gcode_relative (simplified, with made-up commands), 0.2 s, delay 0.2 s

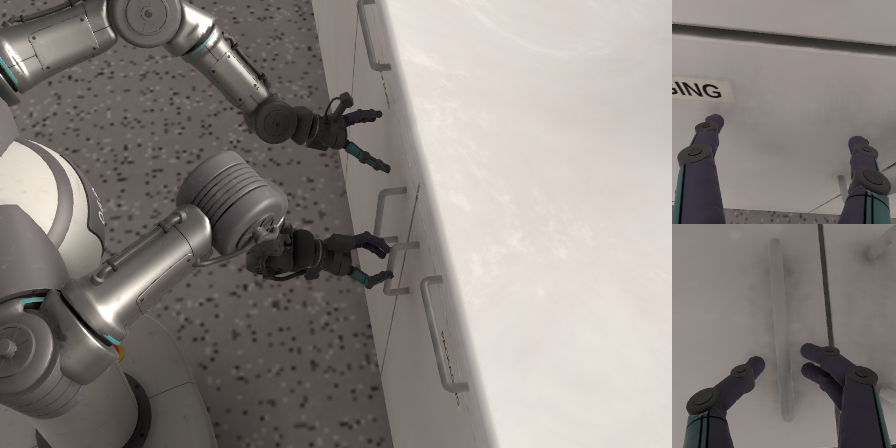R 455 -106 621, 86 -28 -42, 31 95 0, 24, tips 0 -19 96, 8 16 96, -8 16 96. L 530 63 658, 86 -28 -42, -30 -95 0, 83, tips 0 50 96, 8 -45 99, -8 -49 97. Camera 119 -575 1601, 26 47 -84, 90 -44 3

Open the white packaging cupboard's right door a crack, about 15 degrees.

T1 G91 G1 X3.4 Y-1.0 Z-1.8 A0.0 B0.0 C0.0 S10.7
T1 M100 (thumb) 0.0 3.0 0.0
T1 M100 (index) 0.0 -2.2 0.1
T1 M100 (middle) 0.0 -2.2 0.1
T2 G91 G1 X-26.0 Y8.4 Z5.6
